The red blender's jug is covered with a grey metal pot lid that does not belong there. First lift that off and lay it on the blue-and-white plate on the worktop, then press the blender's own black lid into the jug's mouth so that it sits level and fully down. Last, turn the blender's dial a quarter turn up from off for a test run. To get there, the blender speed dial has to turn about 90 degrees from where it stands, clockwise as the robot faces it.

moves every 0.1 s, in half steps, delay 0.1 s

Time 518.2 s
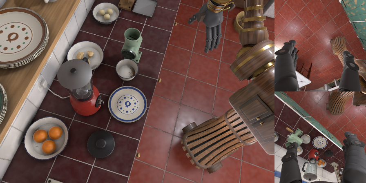C566 R574670392500600500548500412126t500425645i523574647m500574647r477574647e626641453 L659665152500600500452500588126t500576645i523426647m500426647r477426647e715629213

hold
Ri500503499r500503499
Ri500511495r500511495
Ri500517491r500517491
Ri500521487r500521487
Ri500517489r500517489
Ri500512492r500512492
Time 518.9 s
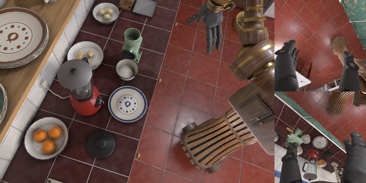C566 R574670392500600500548500412126t500425645i523589639m500574647r477589639e626641453 L659665152500600500452500588126t500576645i523426647m500426647r477426647e715629213

Ri500508494r500508494
hold
Rt500501500m500499500
R497500499498498501500t500503501m500496501
R490502498499496503500t500506502i500498502m500490503r500498502
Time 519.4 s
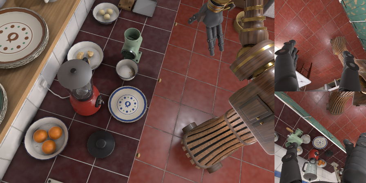C566 R574670392500600500548500412126t500425645i523602629m500573647r477602629e626641453 L659665152500600500452500588126t500576645i523426647m500426647r477426647e715629213

R478506494499492507500t500502501i500500499m500497501r500500499
R464512492496488511500t500506502i500498501m500491502r500498501
R449516487493482514500t500499500i500501499m500502499r500501499
R436520484491476519500t500505502i500501499m500492502r500501499
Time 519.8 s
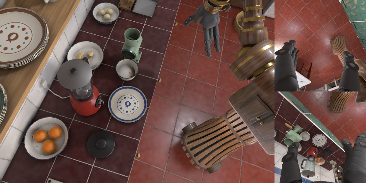C566 R570671391496600499552501415122t500428646i523601631m500567649r477601631e624642453 L659665152500600500452500588126t500576645i523426647m500426647r477426647e715629213

R429522481490474522500t500500498i500504496m500503497r500504496
R426520480491474524500t500503501i500503497m500495501r500503497
R427520477491474524500t500510502i500501499m500484502r500501499
R426520475492472523500t500501499i500505496m500503499r500505496
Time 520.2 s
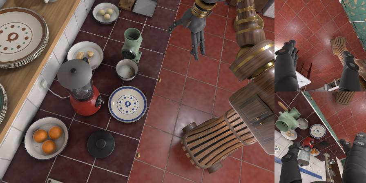C566 R553676386481598489568505427115t500431647i523598633m500564648r477598633e615649455 L659665152500600500452500588126t500576645i523426647m500426647r477426647e715629213

R425520473493472525500t500504500i500503497m500495500r500503497
R428520474491474525500t500497497i500505495m500509496r500505495
R430520474491474525500t500500499m500501499
R428520474493474525500t500507500i500502498m500491500r500502498
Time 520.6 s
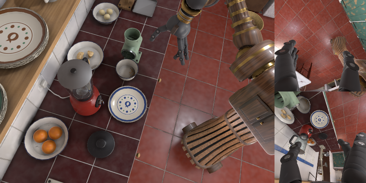C566 R536681380468592478580514442106t500435647i523598633m500558649r477598633e605658456 L659665152500600500452500588126t500576645i523426647m500426647r477426647e715629213

R431520476493474525500t500501499i500504496m500502499r500504496
R438520479494474527500t500505500i500504497m500495500r500504497
R440520478494474527500t500499499i500505495m500505499r500505495
R436520473496474526500t500502500i500504496m500496500r500504496
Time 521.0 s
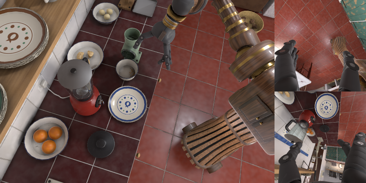C566 R521685375457584466587527458103t500438646i523598633m500558648r477598633e595672456 L658666152500600500452500588126t500576645i523426647m500426647r477426647e715629212

R440520472498476525500t500501499i500503497m500502499r500503497 L499500498
R448516477499478522500t500504500i500501500m500495500r500501500
R458512483500478520500t500502499i500501499m500501499r500501499
R467508495502480521500t500504500i500498501m500494500r500498501 L503496503
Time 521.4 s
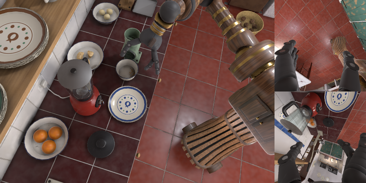C566 R507690369451574455587542475099t500440646i523603629m500557647r477603629e591677455 L659666152500600500451500587126t500576645i523426647m500426647r477426647e716629212

R471506499502482521500t500502499i500500499m500501499r500500499e451622478 L497496503
R467508499504482520500t500504500i500502498m500494500r500502498e445626469 L494498502
R459512496508480518500t500501500i500504496m500501500r500504496e461586469 L491500499
R463512494511478519500t500503500i500504497m500494500r500504497e470560471 L495502498
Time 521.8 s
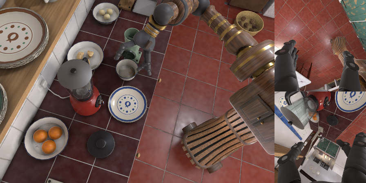C566 R500691368447568449582556489093t500443645i523598633m500554647r477598633e584693451 L659665152500600500452500588126t500576645i523426647m500426647r477426647e715629213

R471506493511478521500t500502500i500504496m500501500r500504496
R474500496512476523500t500503500i500503497m500495500r500503497 L509500501
R471498499514476522500i500502498m500501500r500502498
R468498503518478521500t500503500i500501500m500494500r500501500
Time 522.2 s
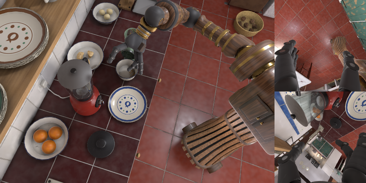C566 R493693367446564445574567506089t500445645i523601631m500551647r477601631e577705445 L658665152500600500452500588126t500576645i523426647m500426647r477426647e715629213

R468496503519478520500i500501499m500500499r500501499
R472494501519476520500t500503500i500499501m500494500r500499501
R477490501519476520500t500509500i500497503m500488499r500497503
R477488503521478519500t500501500i500502498m500497500r500502498
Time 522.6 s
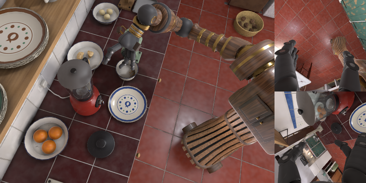C566 R486692367447563444558576531083t500448645i523600631m500548647r477600631e570713435 L658665152500600500452500588126t500576645i523426647m500426647r477426647e716629213

R478486505521478519500t500505500i500502498m500494500r500502498 L503498501
R476486504521478519500t500501499i500503497m500505500r500503497
R476488504521478519500t500502500
R477486503523478518500t500499500m500503500
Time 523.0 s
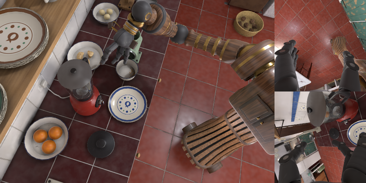C566 R480690368447565445539576552072t500452645i523601630m500541647r477601630e563715426 L659665152500600500452500588126t500576645i523426647m500426647r477426647e716629213

R479484502523478518500t500502500
R478482501522478516500t500501500m500499500
R479482502522478516500t500502500m500497500
R481482502522478516500t500507500i500497503m500489500r500497503
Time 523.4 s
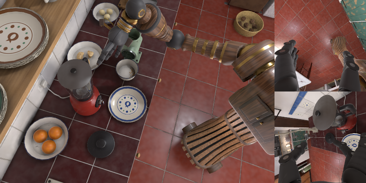C566 R475687369448567447519569570074t500453645i523602629m500544646r477602629e558713416 L658665152500600500452500588126t500576645i523426647m500426647r477426647e715629213

R480484500522476516500t500504500i500501500m500497500r500501500 L500500500
R478484501524476516500t500502500m500497500
R480486498524478516500t500506499i500499501m500492499r500499501
R479488496524478516500t500501500i500500499m500499500r500500499
